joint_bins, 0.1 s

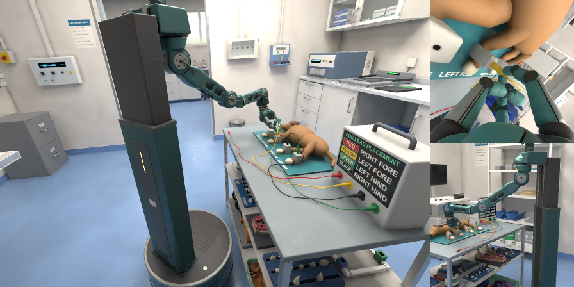R joints 19 47 48 -16 -97 96, 519 -310 92, -37 -75 -55, -26 -49 83, 17, tips 0 30 105, 9 5 153, -10 6 153. Torso joints 622. Base. Camera -553 -673 518, 72 55 -42, 59 -81 -5

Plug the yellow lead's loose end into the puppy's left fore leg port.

128 128 128 128 128 128 5 128 128 129 126 126 127 130 128 128 128 128 128 128
